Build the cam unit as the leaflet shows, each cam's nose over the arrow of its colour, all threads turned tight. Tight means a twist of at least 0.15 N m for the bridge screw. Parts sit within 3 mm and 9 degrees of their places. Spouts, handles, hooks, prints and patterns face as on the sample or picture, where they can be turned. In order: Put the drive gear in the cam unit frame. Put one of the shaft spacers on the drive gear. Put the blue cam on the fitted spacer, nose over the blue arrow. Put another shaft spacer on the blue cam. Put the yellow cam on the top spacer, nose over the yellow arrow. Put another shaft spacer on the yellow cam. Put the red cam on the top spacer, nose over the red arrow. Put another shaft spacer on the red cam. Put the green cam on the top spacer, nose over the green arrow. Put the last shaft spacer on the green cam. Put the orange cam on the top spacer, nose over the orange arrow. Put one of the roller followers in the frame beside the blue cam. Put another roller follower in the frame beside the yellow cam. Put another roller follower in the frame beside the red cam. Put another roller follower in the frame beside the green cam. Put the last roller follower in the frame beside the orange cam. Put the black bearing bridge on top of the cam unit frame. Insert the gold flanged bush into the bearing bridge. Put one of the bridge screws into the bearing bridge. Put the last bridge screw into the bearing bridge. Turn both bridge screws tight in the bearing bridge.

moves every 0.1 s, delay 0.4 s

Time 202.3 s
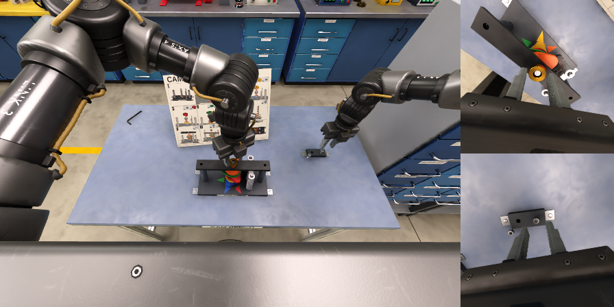C557 R601655353500600500600500509032e624550308 L503628319500600500587500549029e448534325 E500557

L500502500
L500505500
L500508500
L500510500
L500513500
L500516500
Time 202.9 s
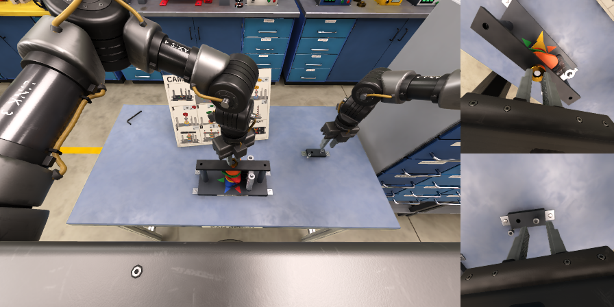C557 R601655353500600500600500509032e624550308 L503628319500600500587500549018e448534325 E500557

L500518500
hold
hold
L500510500
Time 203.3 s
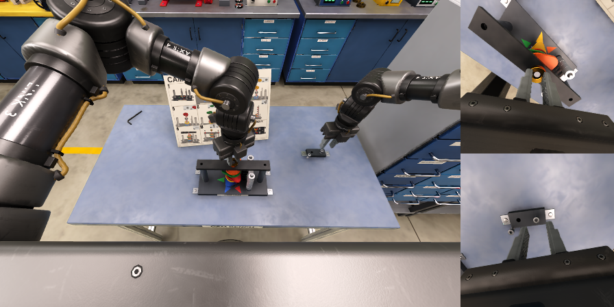C557 R601655353500600500600500509032e624550309 L503629320500600501587500549018e448535326 E500557

L500503500e499499500
L499501499
L498501498
L499502497
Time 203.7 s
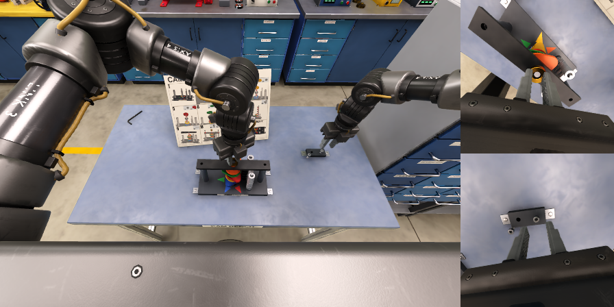C557 R601655353500600501600500509032e624550309 L503629320500600502587499549018e449535327 E500557

L501502498
L502502500
L502502502
L501502503
